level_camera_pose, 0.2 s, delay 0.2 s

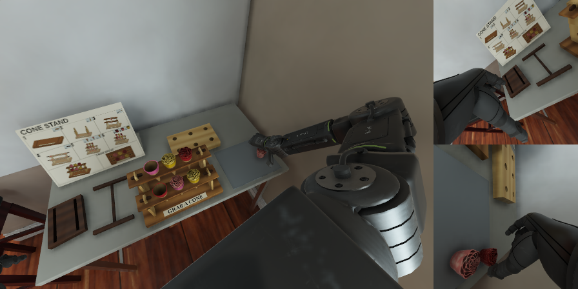R 204 656 516, 29 82 49, -86 0 51, 43, tips 12 1 105, 12 77 106, 5 36 62, -8 34 56, -18 33 49. L -472 512 -5, 0 100 0, 57 0 -82, 81, tips 13 10 103, 18 -89 104, 3 -89 105, -11 -90 102, -24 -88 86. Base. Head -34 52. Camera 774, 0 78 62, 100 0 0
R551664379529582549414500551043t500500500i500500500m500500500r500500500l500500500 L382628249500600500557500418081t500500500i500500500m500500500r500500500l500500500 B500500500 E500500

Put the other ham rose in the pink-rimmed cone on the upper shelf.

R560673383532582547417500555043m500500499l500500499 E501500
